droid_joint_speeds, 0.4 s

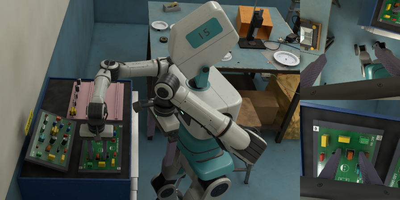R joints 94 11 -86 76 -87 95 -2, 499 -17 29, 0 0 -100, 93 -38 0, 46. L joints 151 44 -110 88 -47 115 -133, 364 259 321, 0 0 -100, 0 -100 0, 128. Torso joints 377. Base. Camera 763 949 1202, -34 -68 -65, -91 40 7

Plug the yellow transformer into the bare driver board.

[0.07, 0.00, 0.04, -0.03, 0.05, 0.08, 0.00, 0.64, 0.00, 0.00, 0.00, 0.00, 0.00, 0.00, 0.00, 0.00, 0.000, 0.000, 0.000, 0.000]
